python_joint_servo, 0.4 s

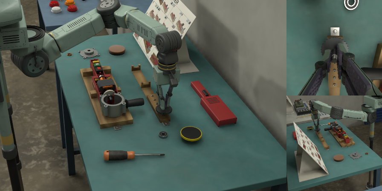R joints -20 108 86 96 72 92 13, 674 -260 73, 0 0 -100, -100 0 0, 10. Torso joints 619. Base. Camera 178 -1494 974, 26 79 -55, 95 -30 3
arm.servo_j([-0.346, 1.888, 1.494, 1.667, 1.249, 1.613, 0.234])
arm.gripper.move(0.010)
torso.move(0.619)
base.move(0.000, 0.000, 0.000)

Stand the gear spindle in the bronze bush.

arm.servo_j([-0.346, 1.893, 1.488, 1.663, 1.244, 1.618, 0.235])
arm.gripper.move(0.000)
